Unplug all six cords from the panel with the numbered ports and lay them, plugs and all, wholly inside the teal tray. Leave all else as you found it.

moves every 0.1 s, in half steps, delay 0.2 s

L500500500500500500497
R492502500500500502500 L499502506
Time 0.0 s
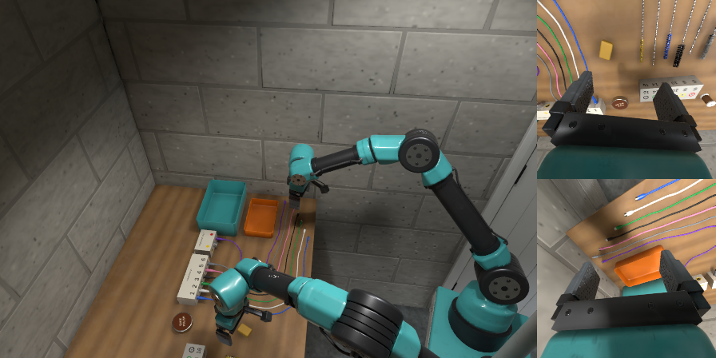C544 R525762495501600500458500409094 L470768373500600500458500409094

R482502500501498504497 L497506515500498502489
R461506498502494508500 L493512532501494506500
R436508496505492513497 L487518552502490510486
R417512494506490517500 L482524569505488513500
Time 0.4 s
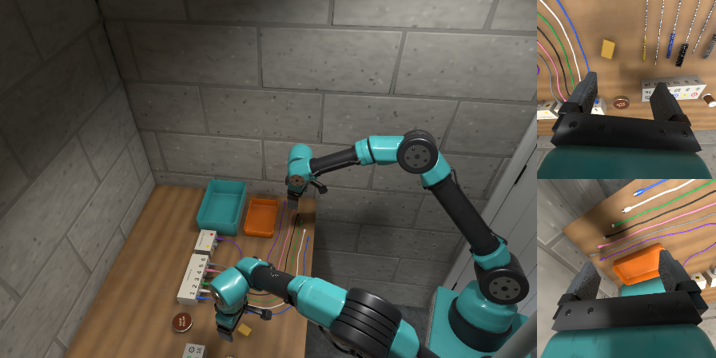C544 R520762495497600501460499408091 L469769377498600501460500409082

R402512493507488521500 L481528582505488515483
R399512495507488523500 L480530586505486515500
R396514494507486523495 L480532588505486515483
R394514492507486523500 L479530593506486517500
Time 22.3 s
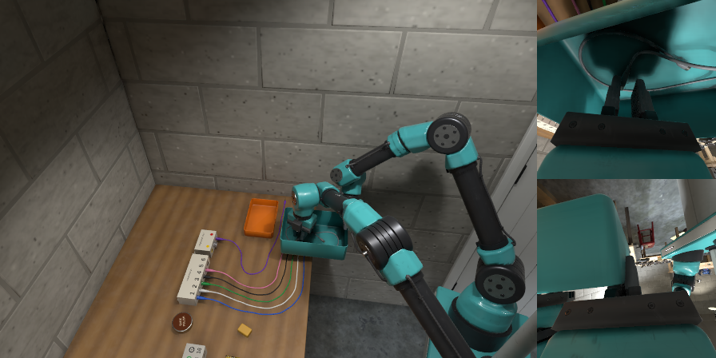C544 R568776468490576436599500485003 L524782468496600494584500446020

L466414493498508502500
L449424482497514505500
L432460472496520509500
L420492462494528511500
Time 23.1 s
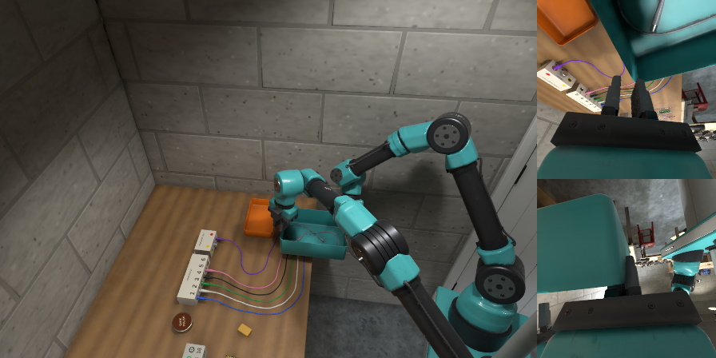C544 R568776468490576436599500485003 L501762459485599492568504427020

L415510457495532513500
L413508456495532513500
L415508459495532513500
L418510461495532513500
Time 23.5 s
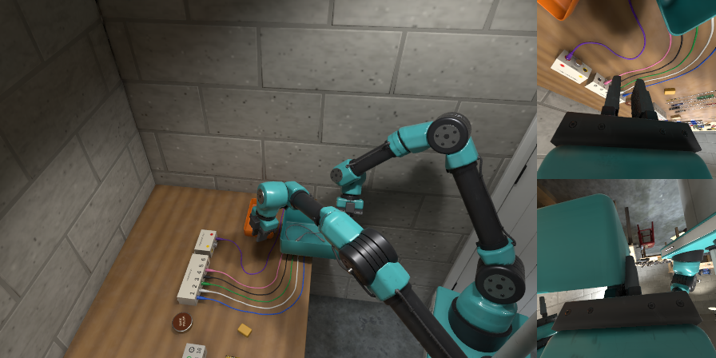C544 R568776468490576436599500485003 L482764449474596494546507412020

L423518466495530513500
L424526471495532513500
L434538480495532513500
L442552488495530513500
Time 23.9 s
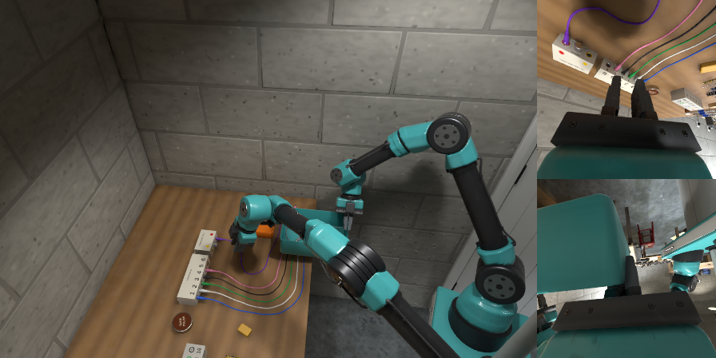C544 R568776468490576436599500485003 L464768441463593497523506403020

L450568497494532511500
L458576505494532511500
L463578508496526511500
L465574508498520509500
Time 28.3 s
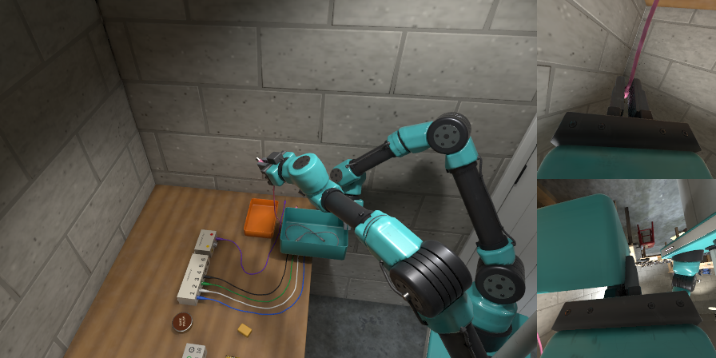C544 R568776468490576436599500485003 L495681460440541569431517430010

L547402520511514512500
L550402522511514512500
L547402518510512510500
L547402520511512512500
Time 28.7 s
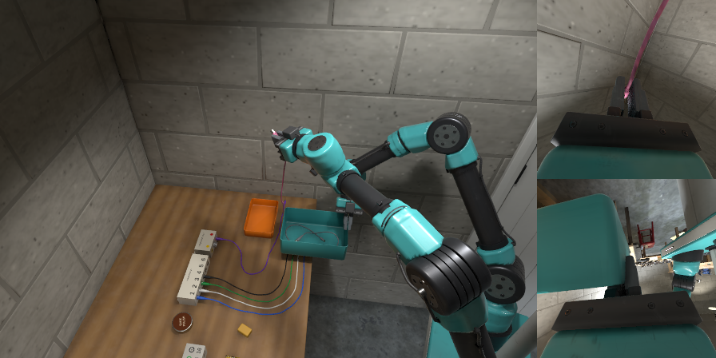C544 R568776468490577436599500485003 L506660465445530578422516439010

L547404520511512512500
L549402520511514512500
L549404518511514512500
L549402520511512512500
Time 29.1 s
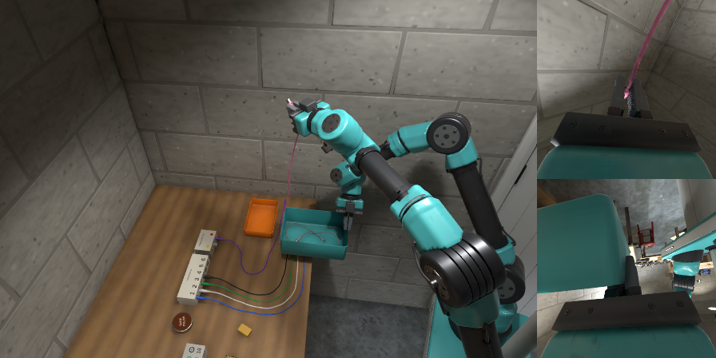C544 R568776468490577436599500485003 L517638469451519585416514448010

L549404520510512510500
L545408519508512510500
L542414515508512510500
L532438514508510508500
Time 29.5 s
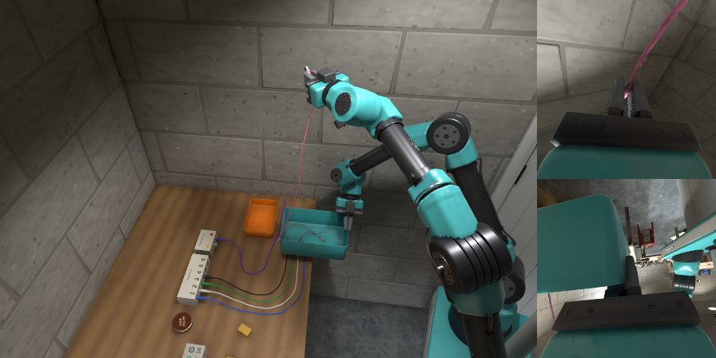C544 R568776468490577436599500485003 L528617473458508590410510457010

L520460508505506505500
L509482504
hold
hold
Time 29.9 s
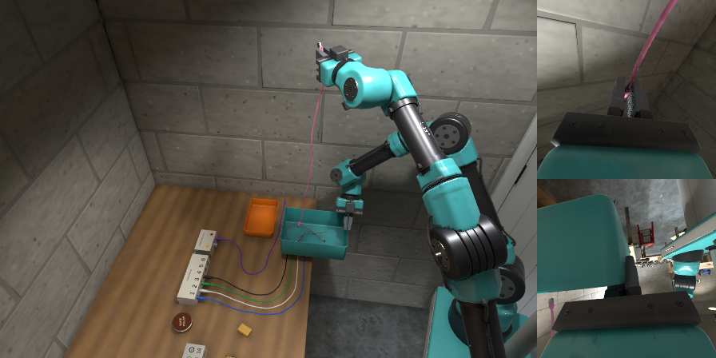C544 R568776468490577436599500485003 L533607475462503593408508462010

hold
hold
hold
hold
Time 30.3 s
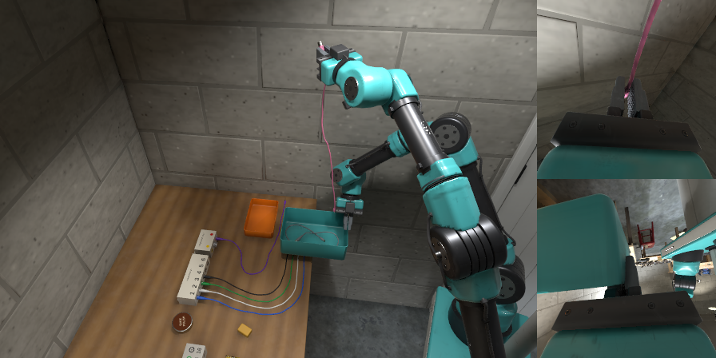C544 R568776468490576436599500485003 L533607475462503593408508462010

hold
hold
hold
hold
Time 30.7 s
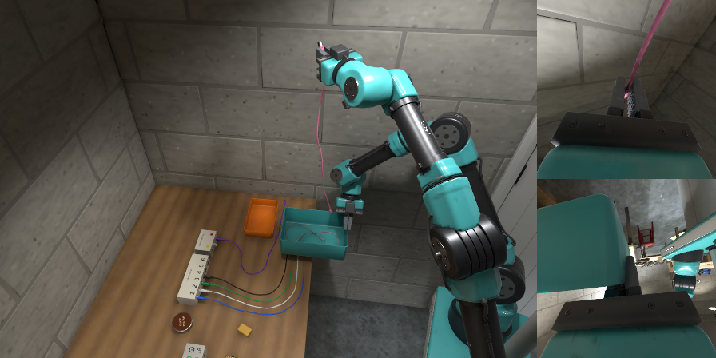C544 R568776468490576436599500485003 L533607475462503593408508462010

hold
hold
hold
hold
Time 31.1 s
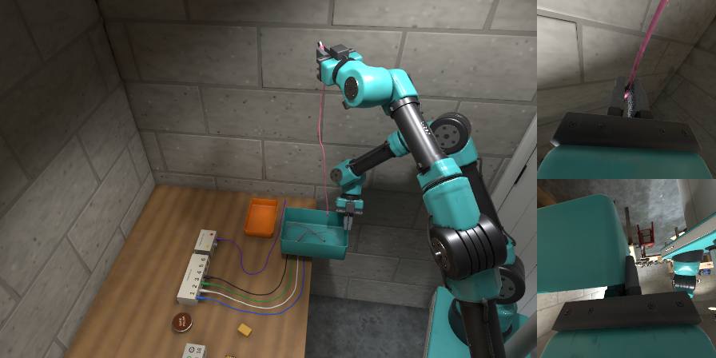C544 R568776468490576436599500485003 L533607475462503593408508462010

hold
hold
hold
hold
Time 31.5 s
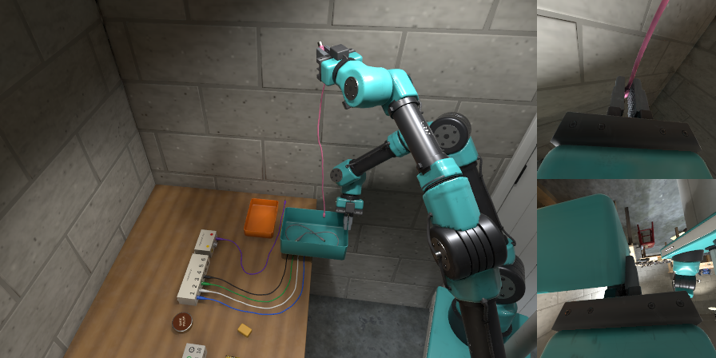C544 R568776468490576436599500485003 L533607475462503593408508462010

hold
hold
hold
hold
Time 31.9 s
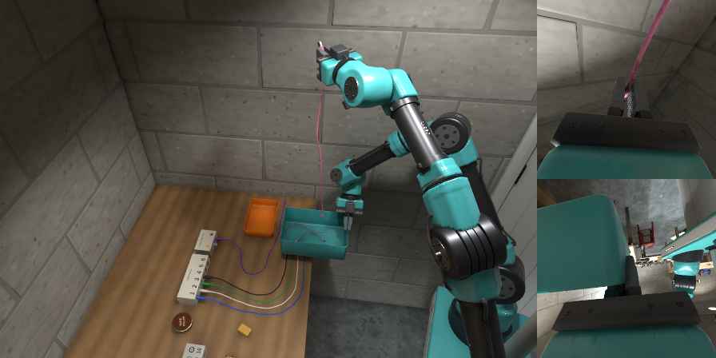C544 R568776468490576436599500485003 L533607475462503593408508462010

hold
hold
hold
hold
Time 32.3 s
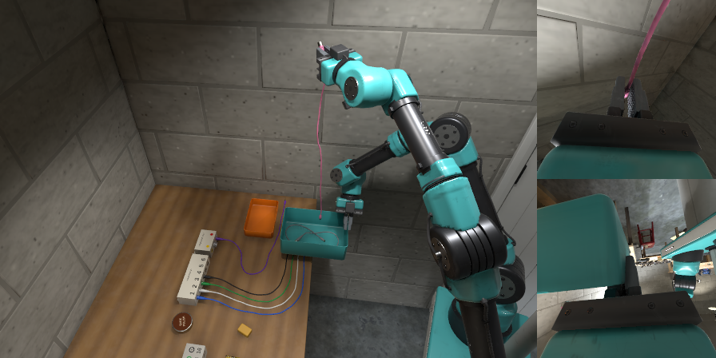C544 R568776468490576436599500485003 L533607475462503593408508462010

hold
L498516502493500497500
L499536504487500495500
L497558507477500491500
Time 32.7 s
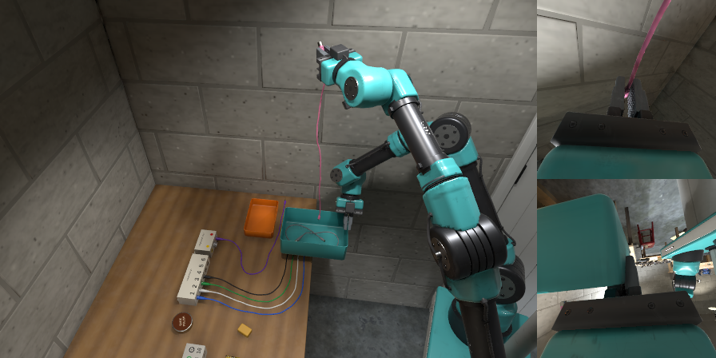C544 R568776468490576436599500485003 L532609476462505593408508462010

L496574511471500488500
L490586529473502489500
L484586547484502493500
L476576567502502500500
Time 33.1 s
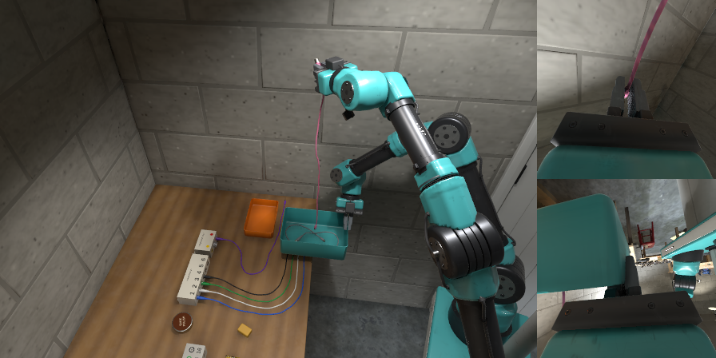C544 R568776468490577436599500485003 L531624479464524590408508461010

L472560580517500504500
L466552587526500505500
L459552585530500506500
L450562564522496497500
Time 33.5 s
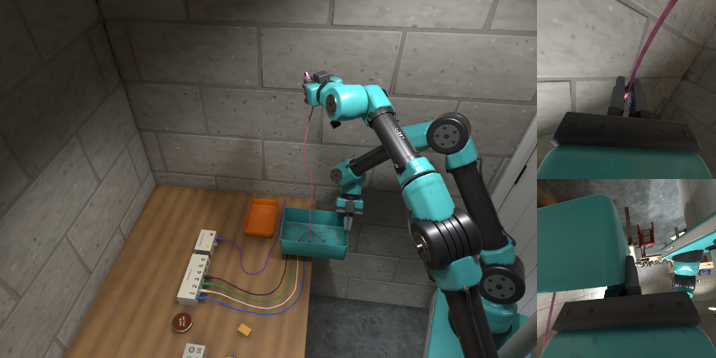C544 R568776468490577436599500485003 L525639496464517592408510463010

L446570536510494488500
L447568503496492480500
L454566477487490476500
L464554459480490474500
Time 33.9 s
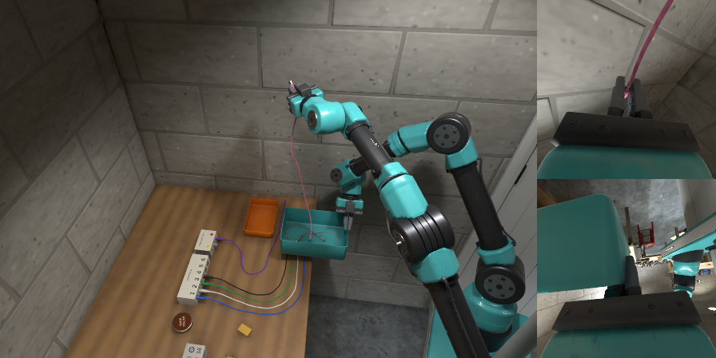C544 R568776468490576436599500485003 L514654504461512591411520460010

L471548453476490475500
L476544446474490475500
L481540443474490475500
L488536443472490475500
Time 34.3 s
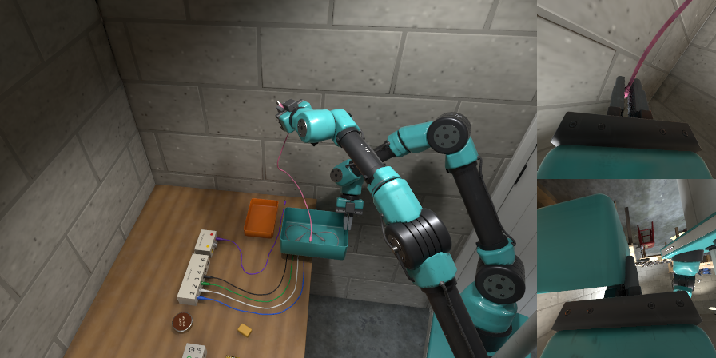C544 R568776468490576436599500485003 L507665494459534584419529449010

L489530439473488477500
L490530437471488478500
L497528437473490477500
L501532436474488475500
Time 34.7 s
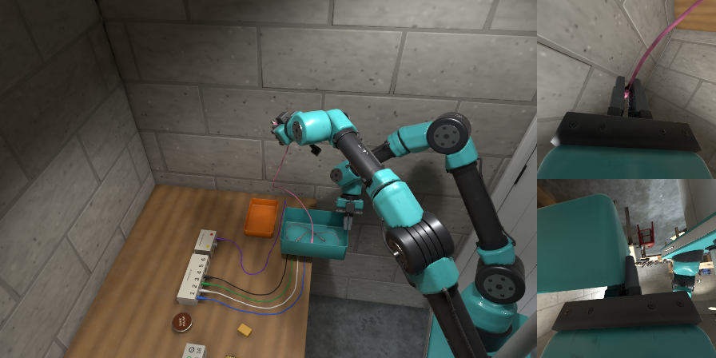C544 R568776468490576436599500485003 L504672481461558572429531436010

L507534437476486475500
L514540440478484474500
L522540440480482476500
L531546444485480477500
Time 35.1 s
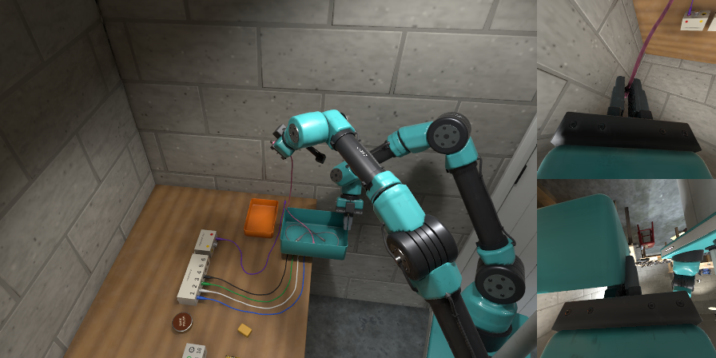C544 R568776468490576436599500485003 L506680467467576556443531424010

L540550448489476476500
L547556455493474475500
L557558461495474477500
L565556471497474476500
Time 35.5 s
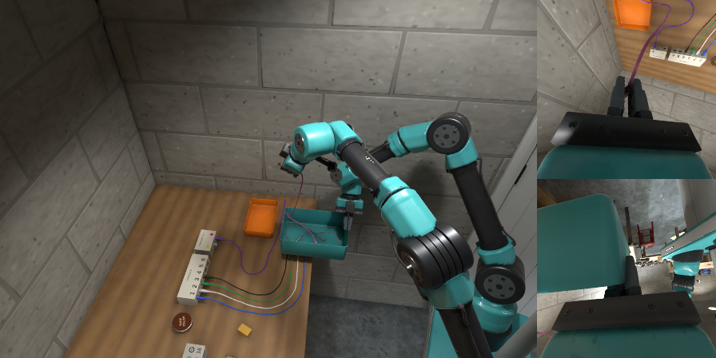C544 R568776468490576436599500485003 L514691455473586543463532413010

L574556484497472476500
L586556502499472478500
L592550519500476480500
L590542536498482482500
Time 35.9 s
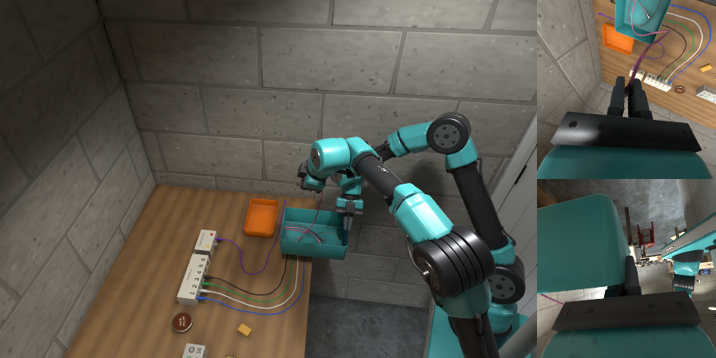C544 R568776468490576436599500485003 L531704452480591537488536407010

L589536552500484482500
L575538563501482484500
L554544570499478484500
L504550565497474484500
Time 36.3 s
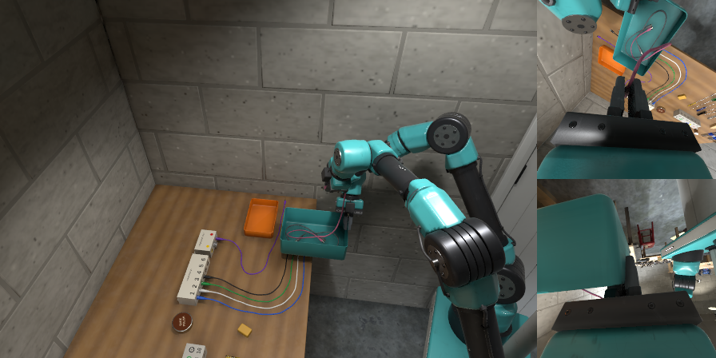C544 R568776468490577436599500485003 L550713463487593534507535407010

L458552560497472486500
L422550548496474491500
L408546536494476493500
L402544528495476495500
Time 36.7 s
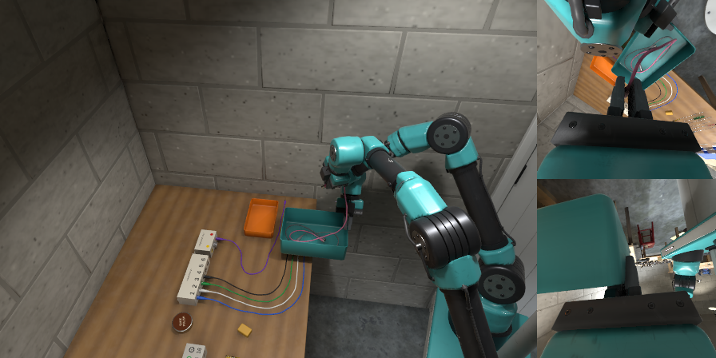C544 R568776468490577436599500485003 L543724475490595529529530409010

L402542521497476497500
L400542510497476497500
L403540495497478497500
L412544480497476497500
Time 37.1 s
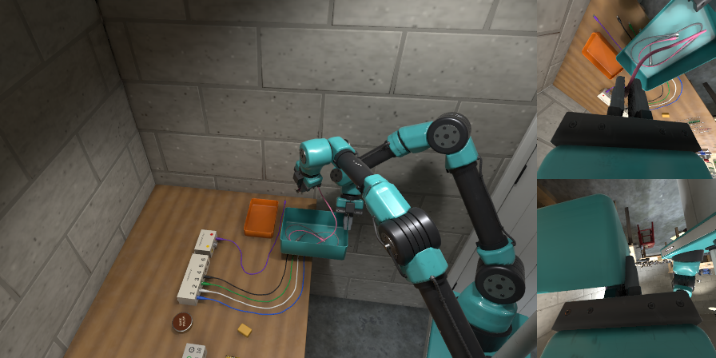C544 R568776468490577436599500485003 L521733480490597524546526415010

L434548467497474495500
L488552466494472493500
L541556473492470492500
L573562478490470490500
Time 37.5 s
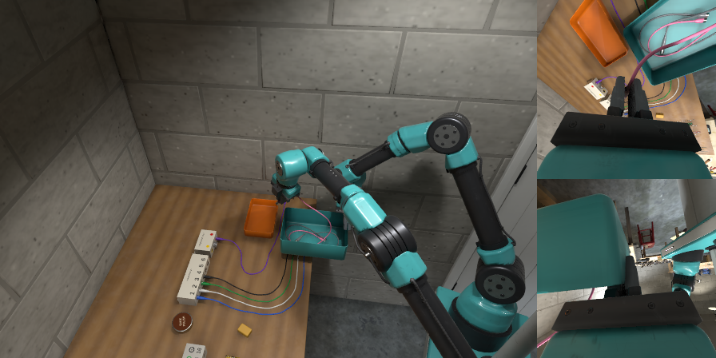C544 R568776468490576436599500485003 L509744474490598519563521425010

L576572481490474490500
L559588487486478491500
L535600490482480494500
L515604493483484496500
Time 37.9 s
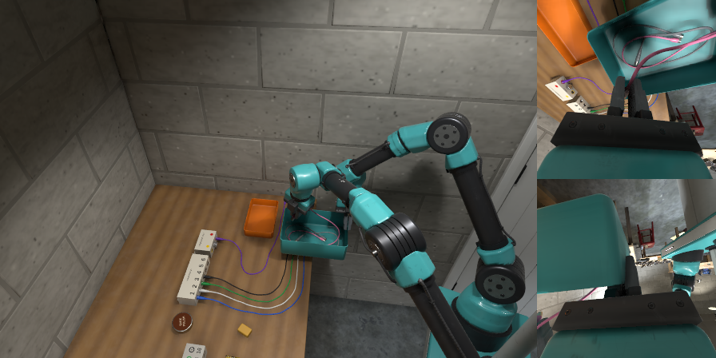C544 R568776468490577436599500485003 L523760470494599509578510439010

L501592496485490497500
L498572498487494499500
L498544498492496500500
L498520500
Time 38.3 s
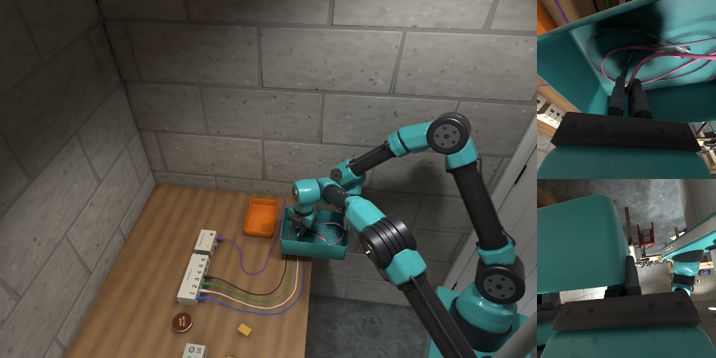C544 R568776468490577436599500485003 L525780469496600496584501445010

hold
L500498500500500500500
hold
L500500500
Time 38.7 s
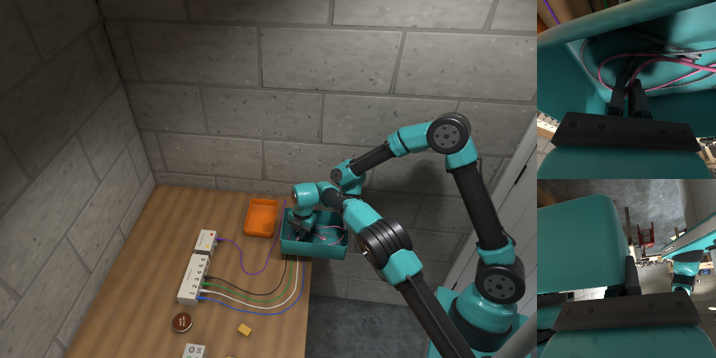C544 R568776468490577436599500485003 L525783469496600494584500446010

hold
L500500500500500500510
hold
hold
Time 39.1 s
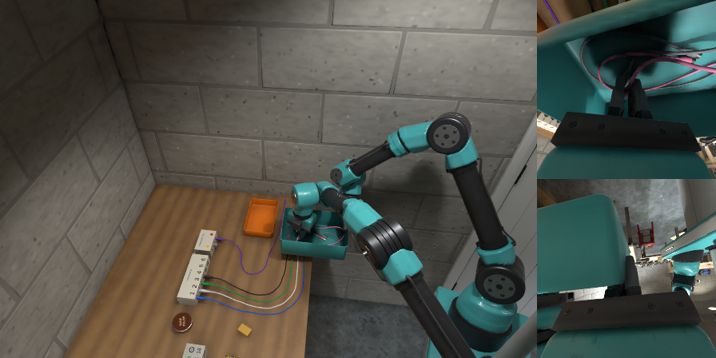C544 R568776468490577436599500485003 L525783469496600494584500446010

hold
hold
hold
L500498500
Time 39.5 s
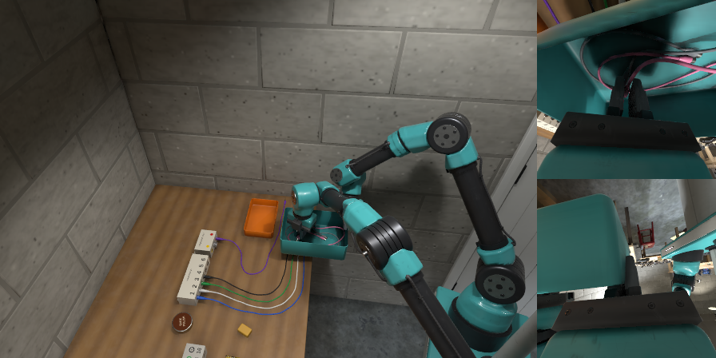C544 R568776468490577436599500485003 L525783469496600494584500446020

L498486500
L494468501
L488440501
L480420500
